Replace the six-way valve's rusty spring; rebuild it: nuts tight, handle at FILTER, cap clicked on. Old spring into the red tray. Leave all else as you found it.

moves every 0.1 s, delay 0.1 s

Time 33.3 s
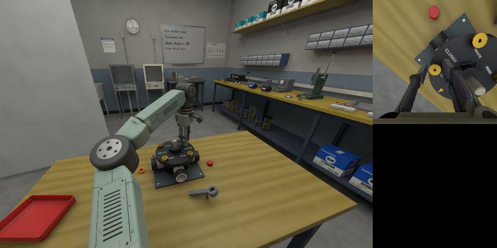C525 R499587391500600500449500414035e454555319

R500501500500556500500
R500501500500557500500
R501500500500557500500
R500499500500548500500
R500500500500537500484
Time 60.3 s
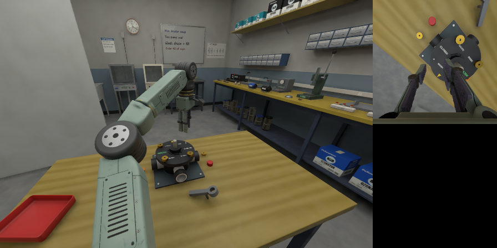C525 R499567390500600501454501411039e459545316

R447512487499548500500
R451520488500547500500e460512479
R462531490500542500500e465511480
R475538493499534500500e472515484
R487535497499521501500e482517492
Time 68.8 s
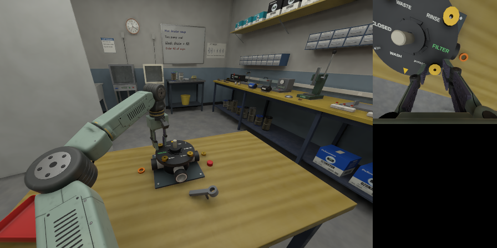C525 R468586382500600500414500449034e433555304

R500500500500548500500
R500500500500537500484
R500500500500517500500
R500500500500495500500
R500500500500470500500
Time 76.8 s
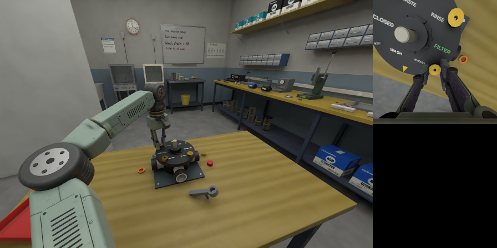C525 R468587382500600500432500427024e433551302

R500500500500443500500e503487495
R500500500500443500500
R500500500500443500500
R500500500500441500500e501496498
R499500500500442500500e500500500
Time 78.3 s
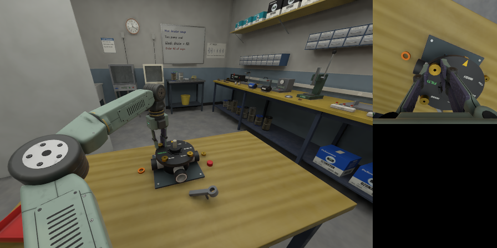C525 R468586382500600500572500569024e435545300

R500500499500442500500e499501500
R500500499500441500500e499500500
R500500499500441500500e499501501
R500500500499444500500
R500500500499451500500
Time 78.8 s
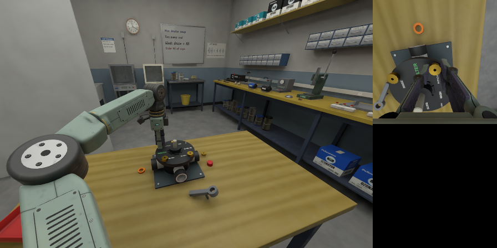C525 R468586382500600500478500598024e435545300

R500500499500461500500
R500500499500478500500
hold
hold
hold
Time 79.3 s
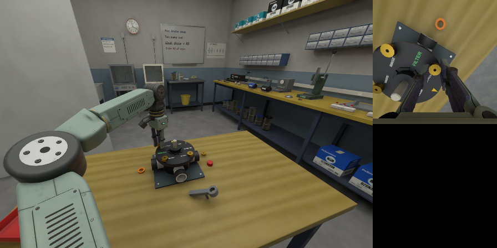C525 R468586382500600500429500571024e436542299

R500500500499506500511
R500500499499514500500
R500500499500531500500
R500500499500547500500
R500500499500557500500
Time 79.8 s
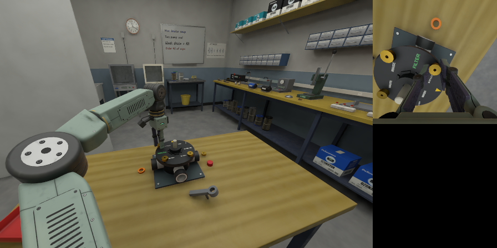C525 R468586382500600500439500579024e435543299

R500499500500558500500
R500500500500558500500
R500500501500559500500
R500500500500558500500e497513504
R500500500500558500500
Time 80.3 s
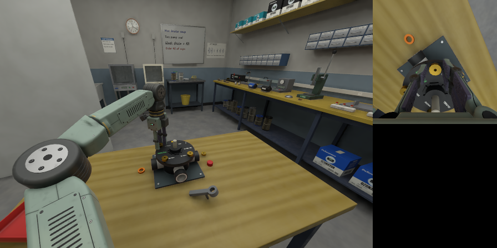C525 R468586382500600500532500595035e434548301

R500501500500557500500
R500500501500558500500
R500500500500559500500
R500500500500559500500
R500500500500558500500
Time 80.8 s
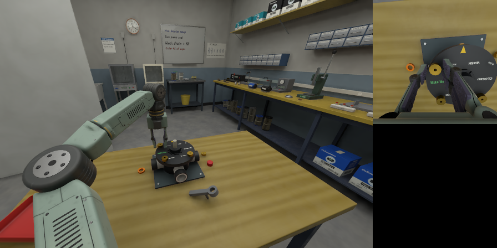C525 R468586382500600500599500510035e433554304

R500500501500557500500e500498498
R500500501500557500500
R500500500500558500500
R501500500500558500500
R500501500500559500500e500496498
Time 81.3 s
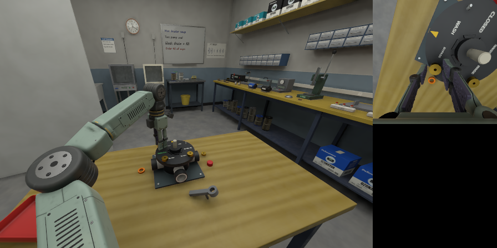C525 R468586382500600500569500427035e433555304

R500500500500559500500
R500499500500557500500
R501500500500558499500e499504501
R500501500500558500500e500496498
R500500499500559500500
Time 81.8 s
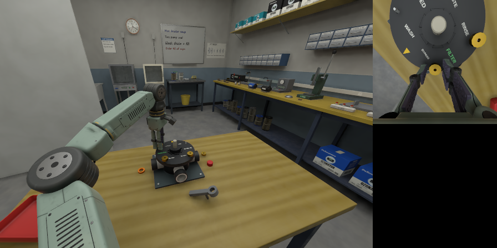C525 R468586382500600500464500407035e433555304

R500499500500559500500
R500500500500557500500
R500501500500555500500
R500500500500550500500
R500500500500537500484
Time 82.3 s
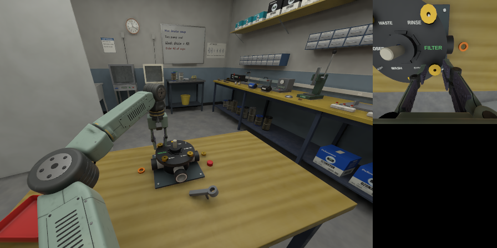C525 R468586382500600500401500483035e433556305

R500500500500517500500e500494497
R500500500500495500500e501486494
R500499500500471500500e501486494
R500499500500452500500
R500499500500444500500
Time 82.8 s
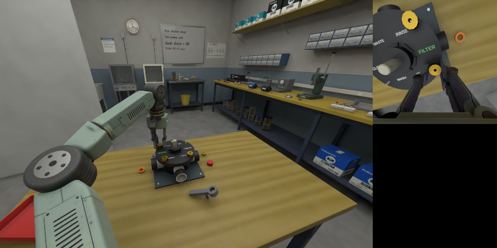C525 R468586382500600500400500506025e433553303

R499499500500441500494
R499499500500442500500
R499499500500441500500e501494498
R499499500500443500500
R499499500500442500500
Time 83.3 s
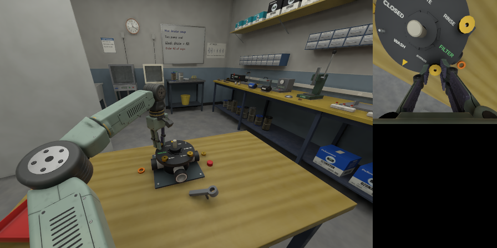C525 R468586382500600500449500414024e434549302

R499499500500441500500
R499499500500442500500
R499499500500442500500
R499499499500442500500
R499499499500442500500e502494498
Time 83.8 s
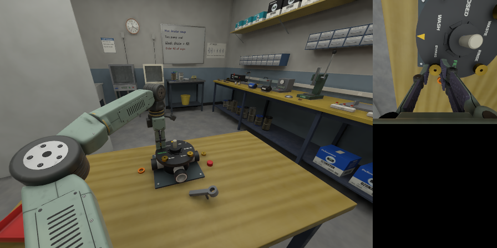C525 R468586382500600500547500412024e435545300

R500499499499443500500e500504502
R500499499499442500500
R500499499500442500500e501497500
R500499499500441500500e499502501
R500499499500442500500
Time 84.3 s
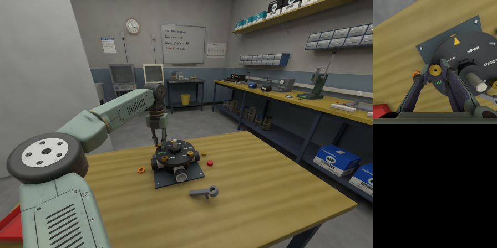C525 R468586382500600500600500495023e435543299

R500499499500443500500e500500501
R500499500500443500500e500501501
R500499500500443500500e500500501
R500499500500441500500e500502501
R500499500500441500500
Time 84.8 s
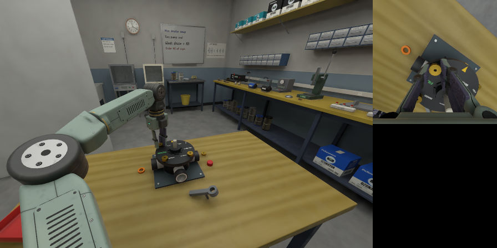C525 R468586382500600500557500582023e435544300

R500499500500441500500e500501501
R500499500500442500500e500501501
R500499500500443500500
R500499500500451500500
R500499500500461500500
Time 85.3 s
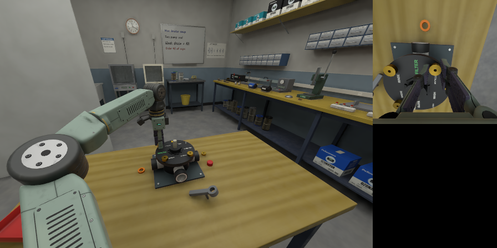C525 R468586382500600500459500591023e435544300

R500499500500478500500
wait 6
R500498500
hold
hold
R500498500500505500511
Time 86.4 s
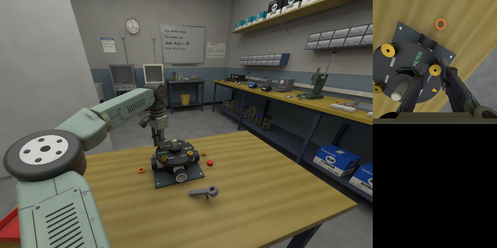C525 R468586382500600500429500570023e436541299

R500498500500513500500
R500498500500530500500
R500500500500546500500
R500501500500553500500
R499501500500555500500
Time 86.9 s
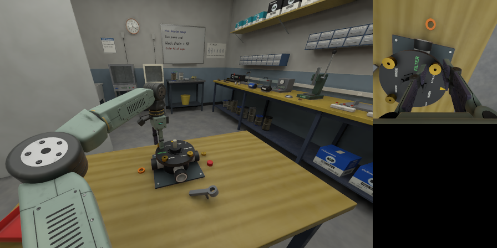C525 R468585382500600500461500592035e435543300

R500500500500556500500
R500500500500555500500
R500500500500556500500
R499500500500555500500
R500500500500556500500
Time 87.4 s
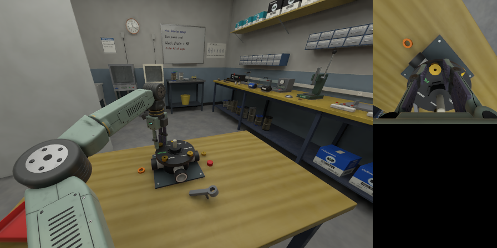C525 R468585382500600500546500589035e434548301

R500500500500555501500e498511504
R500501500500555500500
R500500500500556500500
R500500501500555500500
R501500500500555500500e501500501
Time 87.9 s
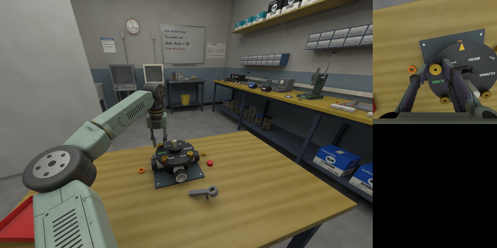C525 R468586382500600500600500501035e433554304

R500501500500555500500e501497500
R500500500500556500500
R500499500500555500500
R500500500500556500500e500503501
R500500500500556500500e500495497
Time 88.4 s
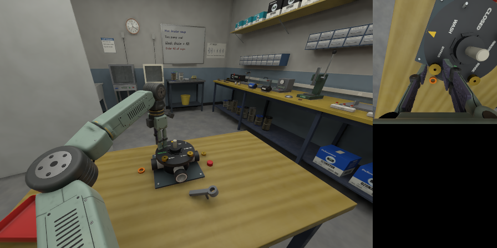C525 R468586382500600500557500418035e433555304

R500500500500555500500
R500500500500555500500
R501501500500555500500
R500500500500548500500e500499499
R500499500500537500484e501492497
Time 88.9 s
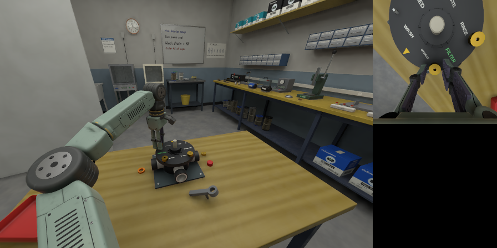C525 R468586382500600500463500407035e433555304

R500499500500516500500
R500500500500495500500
R500500500500471500500
R499500500500454500500
R499500500500446500500
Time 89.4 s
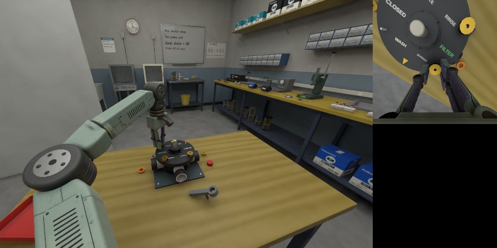C525 R468586382500600500449500414024e433552303

R499500500500445500494
R499500499500445500500
R499500499500444500500
R500500499500444500500
R500500499500444500500
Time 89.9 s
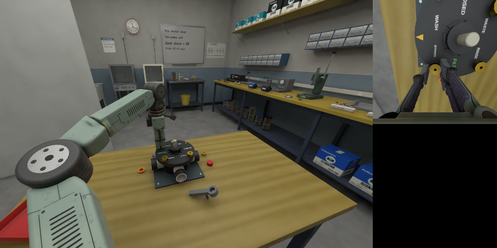C525 R468586382500600500542500409024e434548301

R500500499500444500500
R500500499500444500500
R500500499500444500500e501497499
R500500499499445500500
R500500499499445500500e500501501
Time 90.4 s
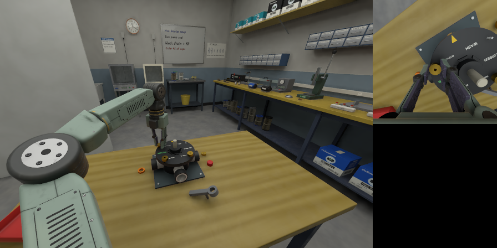C525 R468586382500600500597500476024e435544300

R500500499500445500500e499502501
R500500500500445500500
R500500500500444500500e500501501
R500500500500445500500
R500500500500444500500e501497499
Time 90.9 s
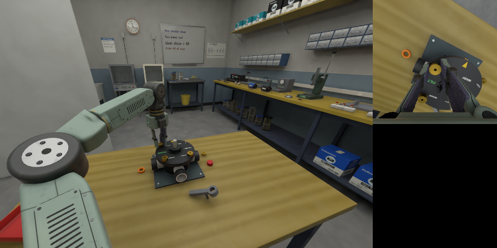C525 R468585382500600500568500574024e435544300

R500499500500444500500e500501501
R500499500500444500500
R500499500500444500500
R500498500500445500500e504490497
R500498500500453500500
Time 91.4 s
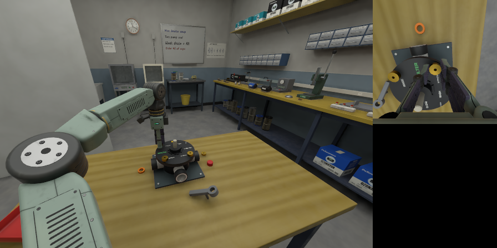C525 R468585382500600500485500599024e436542299

R500499500500461500500
R500500500500478500500
hold
R500500500500499500500
hold
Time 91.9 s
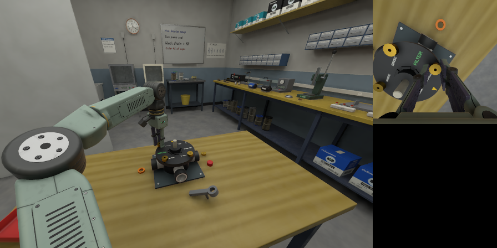C525 R468585382500600500429500570024e437539298

R500499500
R500494500
R499488500500503500500
R491485500500516500500
R482485501500532500500
R475489501500543500500
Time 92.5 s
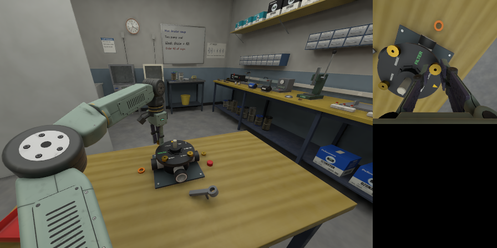C525 R467581382500600500435500576024e438539298

R472495501500547500500
R471498501500550500500
R472502501500551500500
R475507501500550501500
R476513501500551501500
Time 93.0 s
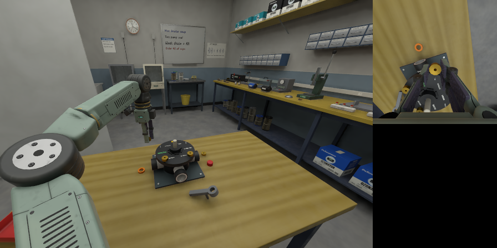C525 R453578382501600500512500599024e434543298

R480518501500551500500
R484523501500551500500
R488525501501550500500
R491527501501551500500
R494527500500550500500
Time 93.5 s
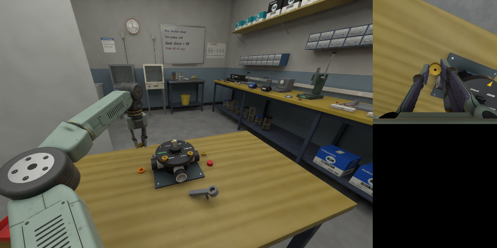C525 R444586383500600500580500560024e428552297

R495528500500551500500
R496527500500550500500
R497528500500549500500
R499526500500542500500
R500523500500531500500
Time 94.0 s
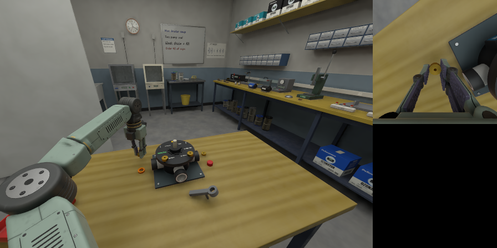C525 R441602383500600500595500467024e424561297

R500516500500517500500
R500510500
R500504500
hold
hold
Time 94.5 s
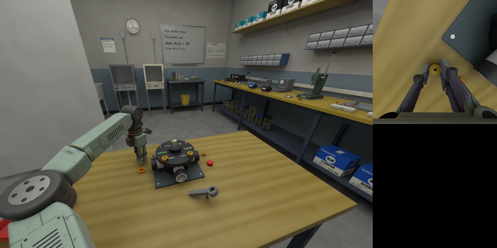C525 R441610383500600500581500442024e422566296

R500500500500501500515
hold
hold
hold
hold
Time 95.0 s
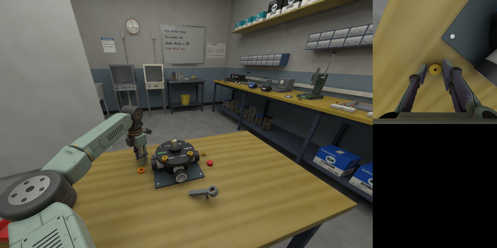C525 R441610383500600500581500441039e422566296

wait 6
R500501500
hold
hold
hold
R500490500
R500479500500502500500
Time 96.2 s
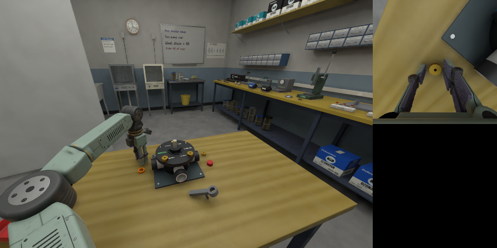C525 R441610383500600500581500441039e422566296

R501467499501517500500
R503462498500534500500
R505461497500545500500
R508464496500548500500e509478501
R512466492500550500500e507479497
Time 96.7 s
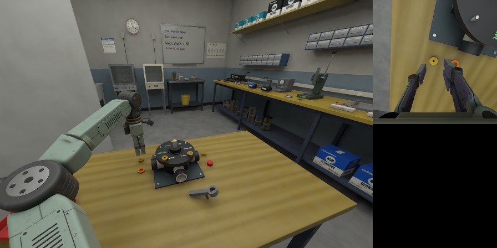C525 R442593382500600500544500410039e425559297

R516469489500551500500
R521474486500551500500
R525479483500551500500
R528486481500550500500
R530492480499551500500e498491492
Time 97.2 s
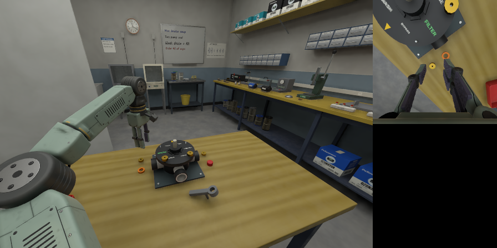C525 R451579376500600501466501406039e427551295

R530498480499550500500e498493493
R532499479499551500500
R531502479500549499500e497501497
R531503480500550499500e498498496
R530508480500546500500e497503499
